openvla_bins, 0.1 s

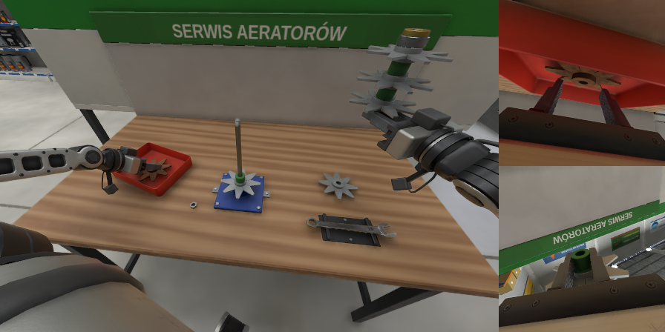R 270 -114 395, -28 -65 70, -96 19 -21, 26. L -356 -7 666, 29 6 95, -91 -28 30, 62. Base. Head 27 43. Camera 493, 0 -73 -68

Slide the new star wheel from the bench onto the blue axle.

128 128 128 128 128 128 39 129 120 118 128 128 128 145 128 128 128 128 128
